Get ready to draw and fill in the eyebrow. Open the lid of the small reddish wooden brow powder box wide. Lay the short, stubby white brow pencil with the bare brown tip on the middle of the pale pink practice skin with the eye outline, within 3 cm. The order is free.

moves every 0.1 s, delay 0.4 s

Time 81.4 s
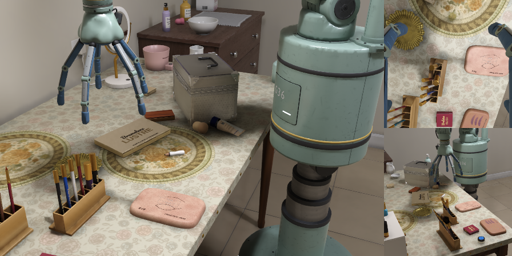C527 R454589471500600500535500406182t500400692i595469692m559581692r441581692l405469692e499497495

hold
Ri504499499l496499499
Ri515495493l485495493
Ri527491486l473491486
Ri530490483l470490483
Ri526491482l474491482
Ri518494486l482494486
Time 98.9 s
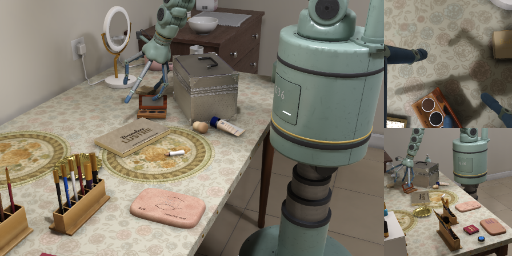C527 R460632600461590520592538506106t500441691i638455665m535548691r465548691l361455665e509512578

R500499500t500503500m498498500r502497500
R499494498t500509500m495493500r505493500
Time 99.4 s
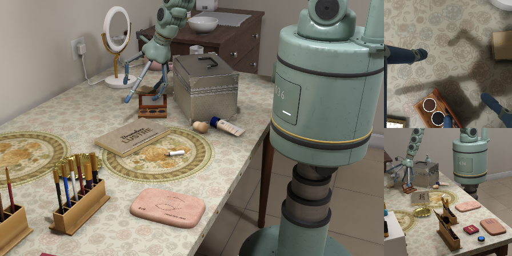C527 R460632601461590520592538506106t500441691i638455665m535548691r465548691l361455665e509512579

R502474472504485493500t500511500m493490500r507491500
R506477460506477489500t500511500m493490500r507491500
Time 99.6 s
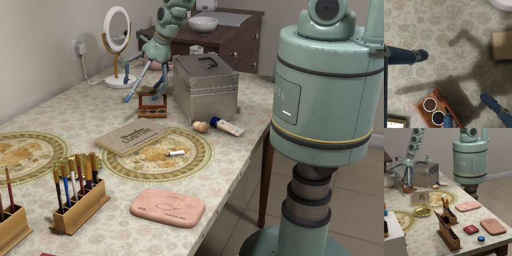C527 R460631600461590520592538506100t500445691i638455665m533546691r467546691l361455665e509512578

R510486449507471487500t500511500m493490500r507491500
R514494442507468486500t500511500m493491500r507491500
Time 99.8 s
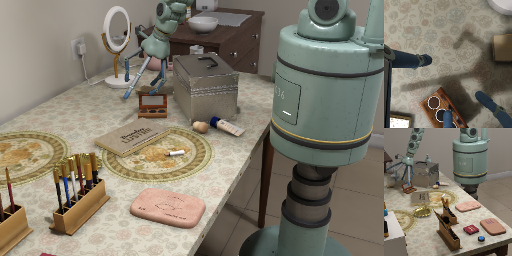C527 R459626598461590519592538508083t500453691i638455665m528539691r472539691l361455665e509507575

R517498440506466487500t500510500m493491500r507491500
R521500440505465487500t500504499i499500501m498497499r502497499l501500501
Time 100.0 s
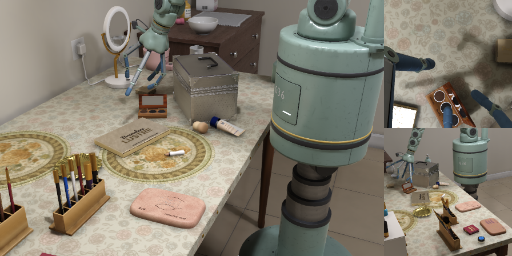C527 R459621593463591518592534519069t500460691i638455665m524533691r476533691l361455665e508502568

R524502443504465487500t500512496i494502506m493491497r506491497l504501504
R528504444502465487500t500501500i501500500m499498500r502498500l501500500
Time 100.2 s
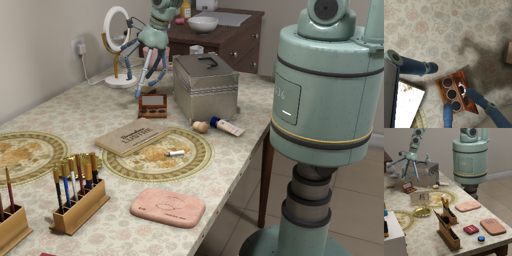C527 R461617582468593516589524539054t500468691i638455665m520527691r480528691l361455665e508498556

R532506445501464488500t500507499i498501502m496494499r504494499l501500501
R533507447500464489500t500496503i503499497m502502502r498503502l497499497e505497477
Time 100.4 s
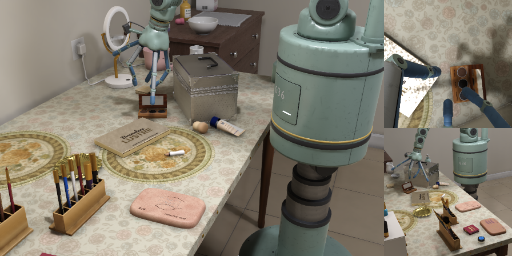C527 R465617569473595514579513560040t500475691i638455665m516521691r484522691l361455665e508496546

R533507447499464489500t500503500i501500499m498497500r502498500l499500500e503499479
R532509448499465490500t500496501i505498495m502503501r498502501l500500499e502502479
